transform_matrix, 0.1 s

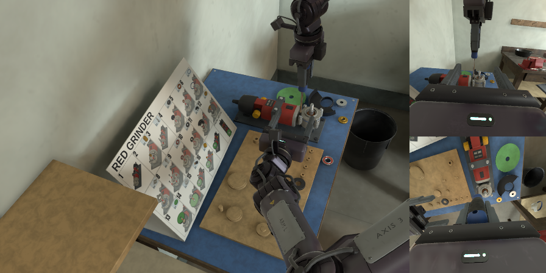R 421 -175 226, -5 1 -100, -15 -99 -1, 33. L 412 -53 192, 0 -100 1, -100 0 0, 75. Base. Camera 269 607 898, 36 -55 -75, -90 -43 -12
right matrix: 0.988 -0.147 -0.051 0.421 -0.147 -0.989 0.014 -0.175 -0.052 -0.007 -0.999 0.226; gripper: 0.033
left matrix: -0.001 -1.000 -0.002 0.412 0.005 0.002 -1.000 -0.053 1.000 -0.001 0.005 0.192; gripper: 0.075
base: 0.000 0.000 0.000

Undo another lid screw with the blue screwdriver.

right matrix: 0.787 -0.615 -0.038 0.421 -0.614 -0.788 0.038 -0.175 -0.053 -0.006 -0.999 0.226; gripper: 0.000
left matrix: -0.001 -1.000 -0.002 0.412 0.005 0.002 -1.000 -0.054 1.000 -0.001 0.005 0.192
